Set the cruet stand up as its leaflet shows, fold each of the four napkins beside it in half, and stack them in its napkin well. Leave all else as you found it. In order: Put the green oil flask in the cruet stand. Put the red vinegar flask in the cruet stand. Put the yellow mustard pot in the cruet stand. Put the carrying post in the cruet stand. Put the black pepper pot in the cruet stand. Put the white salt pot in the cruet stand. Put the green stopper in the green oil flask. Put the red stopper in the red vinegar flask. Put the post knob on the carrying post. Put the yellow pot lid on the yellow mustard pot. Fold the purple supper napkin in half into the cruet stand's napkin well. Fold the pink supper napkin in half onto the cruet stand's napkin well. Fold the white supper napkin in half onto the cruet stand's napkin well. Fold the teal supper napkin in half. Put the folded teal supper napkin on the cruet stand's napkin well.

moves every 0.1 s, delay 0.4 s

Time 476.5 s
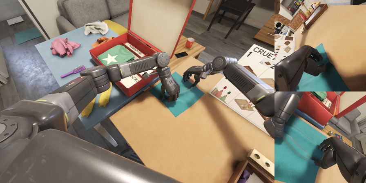C557 R578643362504599489443512581042t515518625i521575625m504575625r487576622l472578610e605579274 L540645337503600501441501581023t515472624i521434626m504434625r487434622l473432609e459590326 E520554

R500498498495501496500t500494500i500505500m500505500r500505500l500505499
R500499498497501497500 L499497499500499500500
R499499499498500499500i500503500r500503500l500503500
hold
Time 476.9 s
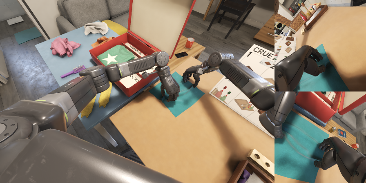C557 R579643361511597478447524581051t515514625i521580625m504580625r487581622l472583610e601576278 L539644337504600500441502581023t515472624i521434626m504434625r487434622l473431609e458590326 E520554

R499498499500500500500
R500499499
hold
L499499499501500501500t500503501i500497500m500496501r500497500l500497500
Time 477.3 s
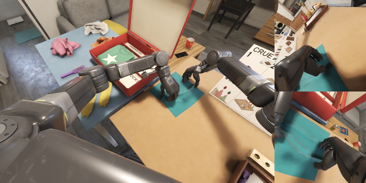C557 R579643361514595473448530580059t515509625i521584625m504584625r487584622l472587609e599575280 L539643337504600500440502580023t515472624i521434626m504434625r487434622l473431609e457590326 E520554

R499499499 L500500499503500502500
R499500499 L501501498506500504500t500503500m500497500r500497500
R499501499 L501501496510500507500
R499501499 L502502495513500510500
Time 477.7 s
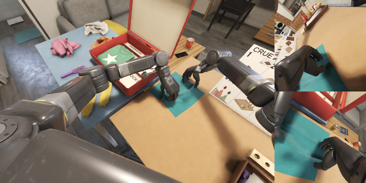C557 R579643361514595474448530580059t515509625i521584625m504584625r487584622l472587609e599575280 L539643337504600500440502580024t515473624i521434626m504434625r487433622l473431609e457590326 E520554

R499501498 L502503494515500511500
R499501498 L502502495514500510500
L501502496511499507500
R499500499 L500501497507499505500
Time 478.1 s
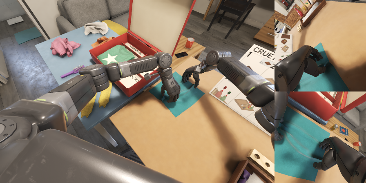C557 R579644361514595474448530580059t515509625i521584625m504584625r487584622l472587609e599575280 L539644337496599510441489580030t515476624i521431626m504431625r487430622l473429609e458589326 E520554

hold
hold
hold
R500499499 L499500500
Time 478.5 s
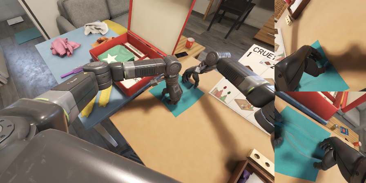C557 R578644361514595474448530580059t515509625i521584625m504584625r487584622l472587609e598576280 L540646336483595528443468575030t515476624i521431626m504431625r487430622l473429609e462586327 E520554

R500501499 L499502500
R500503499 L500503500
R499503499 L499503500
R500503498m500501500
R500503497500500500500i500501500 L498502502i500497500
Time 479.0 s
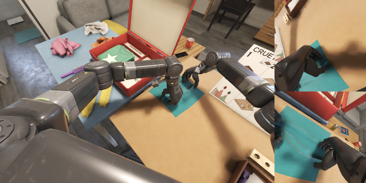C557 R578645361514595474448530580059t515509625i521584625m504584625r487584622l472587609e598576280 L540646336482594529443466575030t515476624i521431626m504431625r487430622l473429609e463586327 E520554

R501502496
R502502495499501500500i500502501m500502501 L497501503
R502501494 L497501503i500497501
R503501492499502499500m501500501 L497500504
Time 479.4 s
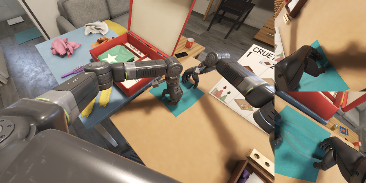C557 R579645361513596474448529581059t515509625i521583625m504583625r487584622l472587609e598576281 L540646336482594529443466575029t515476624i521433625m504431625r487430622l473429609e463586328 E520554

R503502491i500499500 L496500504
R504502491499502499500m501498500 L496501504
R504501491i500495500 L496501504i500501500
R504501490498502499500i501494500 L496501505
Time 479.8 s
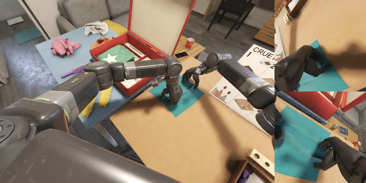C557 R579645360512596475449528581062t515509625i521586626m504586625r487584622l472587609e600577279 L540646337482594528443467575030t515476624i521431625m504431625r487430622l473429609e463586328 E520554

R504500491i501493500m499500500 L495500505i500503500
R503500492499502500500 L495500504
R503500492500502500500m499499500 L496500503i500503500
R503499492500502499500i499501500 L497499502
